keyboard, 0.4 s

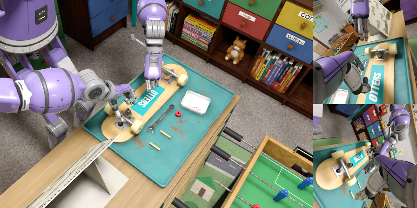R -29 805 579, 41 88 -24, 36 9 93, 74, tips 15 2 124, 23 91 125, 6 91 125, -10 40 66. L 45 858 744, -1 100 0, -7 0 100, 13, tips 17 -27 106, 17 -66 107, 7 -43 74, -10 -41 66. Base. Camera 967, 7 79 60, 100 -9 0

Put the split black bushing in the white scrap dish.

R> a24 f6 w27 i11 e10 j14
